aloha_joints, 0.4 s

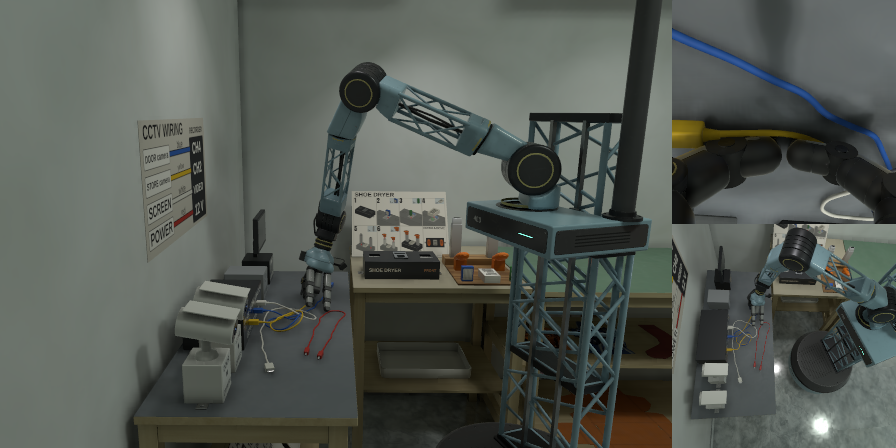R joints 27 60 -23 108 -89 -35 -32, 573 -408 6, 33 9 -94, 1 100 9, 3, tips 0 -14 157, 30 123 158, 0 12 160, -30 125 157. Torso joints 608. Camera 1002 1164 611, -31 -93 -21, -95 32 1
[0.477, 1.056, -0.393, 1.881, -1.558, -0.607, -0.553, 0.02, 0.000, -0.014, 0.157, 0.030, 0.123, 0.158, 0.000, 0.012, 0.160, -0.030, 0.125, 0.157, 0.608]

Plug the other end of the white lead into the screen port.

[0.479, 1.005, -0.388, 1.942, -1.557, -0.602, -0.575, 0.03, 0.000, -0.015, 0.159, 0.030, 0.125, 0.158, 0.000, 0.012, 0.160, -0.030, 0.124, 0.157, 0.608]
